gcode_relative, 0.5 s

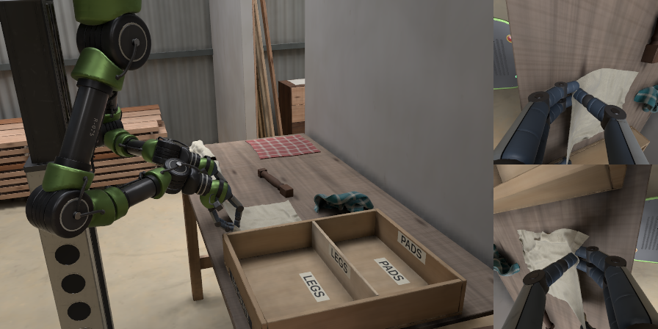R 340 -134 65, 42 -1 -91, -91 2 -42, 0, tips 0 -6 145, 12 6 146, -12 5 147. L 340 64 65, 42 1 -91, 91 3 42, 0, tips 0 4 145, 12 -4 147, -12 -4 147. Base. Camera 96 -1283 685, 23 91 -35, 96 -26 -4

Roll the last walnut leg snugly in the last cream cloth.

T1 G91 G1 X-17.9 Y2.5 Z-18.6 A0.4 B1.9 C0.1 S0.0
T1 M100 (thumb) 0.0 2.1 -1.1
T1 M100 (index) 0.0 -1.5 -0.5
T1 M100 (middle) 0.0 -1.6 -0.6
T2 G91 G1 X-17.9 Y-0.4 Z-20.2 A0.0 B0.0 C0.0 S0.3
